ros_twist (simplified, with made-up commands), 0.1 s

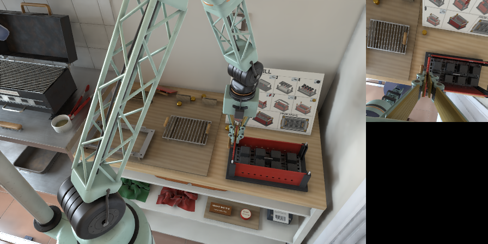R 563 -260 185, 1 0 -100, 20 -98 0, 4. Base. Camera -176 -402 1054, 61 32 -72, 41 -91 -5

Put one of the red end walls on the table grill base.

twist: {linear: {x: 0.009, y: 0.004, z: -0.090}, angular: {x: 0.00, y: 0.00, z: 0.00}}
gripper: {position: 0.000}
cmd_vel: {linear: {x: 0.000, y: 0.000}, angular: {z: 0.00}}
